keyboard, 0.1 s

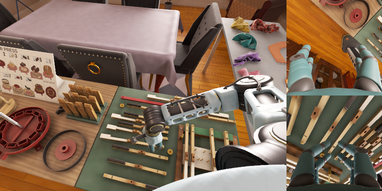R 37 636 223, 0 100 0, -41 0 91, 17, tips 19 -17 131, 19 17 131, -19 17 131, -19 -16 131. L -489 358 18, 0 100 0, 91 0 41, 112, tips 19 66 131, 19 -66 131, -19 -66 131, -19 66 131. Base. Camera 730, 0 79 61, 100 0 0

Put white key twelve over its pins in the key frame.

R> a18 f2 w5 e6 x1
